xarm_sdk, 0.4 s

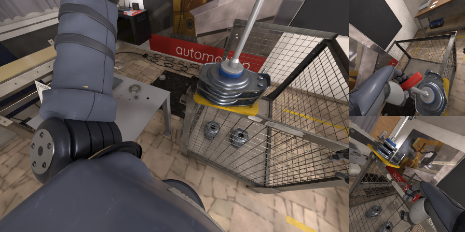R 460 -273 1004, 33 33 -88, 62 62 47, 30, tips 15 24 125, 24 69 125, 6 69 125, -10 40 66, -21 39 60. L 505 120 1324, 0 0 -100, -92 40 0, 9, tips 17 -39 122, 22 -64 125, 4 -62 125, -10 -43 56, -22 -42 51. Base. Head 38 54. Camera 112 45 1357, 46 36 -81, 62 -79 0
right.set_servo_cartesian([460.0, -272.6, 1004.2, 152.1, 0.0, 135.0])
right.set_gripper_position(269)
right.move_thumb(14.7, 23.9, 124.6)
right.move_index(24.0, 69.1, 125.4)
right.move_middle(6.2, 69.4, 125.1)
right.move_ring(-9.8, 40.2, 66.2)
right.move_little(-21.4, 38.8, 60.0)
left.set_servo_cartesian([505.2, 120.1, 1324.5, 179.8, 0.0, -113.5])
left.set_gripper_position(79)
left.move_thumb(17.4, -39.1, 122.1)
left.move_index(21.7, -64.1, 125.2)
left.move_middle(3.6, -61.8, 125.2)
left.move_ring(-10.0, -43.5, 55.7)
left.move_little(-21.9, -41.8, 51.0)
base.move(0.0, 0.0, 0.0)
head.move(38.0, 53.9)

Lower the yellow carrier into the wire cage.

right.set_servo_cartesian([457.1, -272.9, 1005.7, 151.9, 0.1, 135.0])
right.set_gripper_position(266)
right.move_thumb(14.8, 23.9, 124.7)
right.move_index(24.0, 68.9, 125.4)
right.move_middle(6.1, 69.0, 125.1)
right.move_ring(-9.8, 40.4, 66.6)
right.move_little(-21.1, 38.8, 60.1)
left.set_servo_cartesian([500.9, 120.5, 1336.4, 180.3, 0.2, -113.4])
left.set_gripper_position(0)
left.move_thumb(20.0, -70.2, 104.2)
left.move_index(21.1, -45.3, 117.5)
left.move_middle(5.2, -45.7, 116.0)
left.move_ring(-10.3, -42.9, 55.8)
left.move_little(-21.2, -41.0, 51.7)
base.move(16.3, 0.3, 2.0)
